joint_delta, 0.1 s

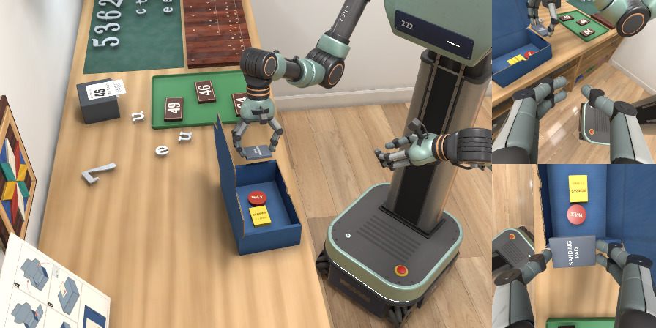R joints 30 0 94 11 -112 38, 584 -198 942, 20 17 -97, 83 -55 7, 65, tips 0 -42 145, 12 39 147, -12 40 147. L joints 13 13 117 74 -105 44, 435 94 1018, 0 -82 -57, -99 -8 11, 22, tips 0 20 145, 12 -19 147, -12 -19 146. Torso joints 728. Base. Camera 1411 553 1957, -52 -50 -69, -69 72 0

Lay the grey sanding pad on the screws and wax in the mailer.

R600429331404503504485t500510499i500491499m500493500 L499501501501501500501t500500500i500499500m500500500
